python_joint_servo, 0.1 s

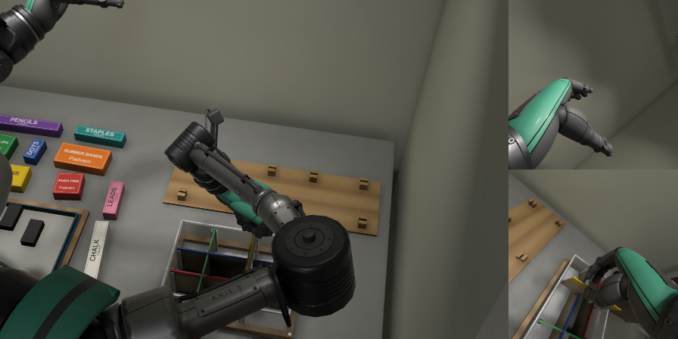R joints 105 46 -112 112 69 -103 137, 453 -234 150, -3 0 -100, 30 -95 -1, 11, tips 15 33 125, 24 60 125, 6 60 126, -10 40 66, -21 39 59. L joints 42 1 -19 131 0 -64 96, 502 32 555, 58 -81 12, -78 -59 -23, 96, tips 15 12 123, 21 -106 124, 4 -106 125, -13 -107 122, -28 -104 102. Torso joints 299. Camera -200 -545 1158, 58 28 -76, 45 -89 2
right.servo_j([1.836, 0.801, -1.949, 1.961, 1.198, -1.794, 2.391])
right.gripper.move(0.011)
right.move_thumb(0.015, 0.033, 0.125)
right.move_index(0.024, 0.060, 0.125)
right.move_middle(0.006, 0.060, 0.126)
right.move_ring(-0.010, 0.040, 0.066)
right.move_little(-0.021, 0.039, 0.059)
left.servo_j([0.734, 0.019, -0.323, 2.294, 0.007, -1.115, 1.670])
left.gripper.move(0.096)
left.move_thumb(0.015, 0.012, 0.123)
left.move_index(0.021, -0.106, 0.124)
left.move_middle(0.004, -0.106, 0.125)
left.move_ring(-0.013, -0.107, 0.122)
left.move_little(-0.028, -0.104, 0.102)
torso.move(0.299)

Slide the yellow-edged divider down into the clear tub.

right.servo_j([1.830, 0.798, -1.950, 1.955, 1.198, -1.794, 2.399])
right.gripper.move(0.002)
right.move_thumb(0.015, 0.038, 0.125)
right.move_index(0.024, 0.055, 0.125)
right.move_middle(0.006, 0.054, 0.126)
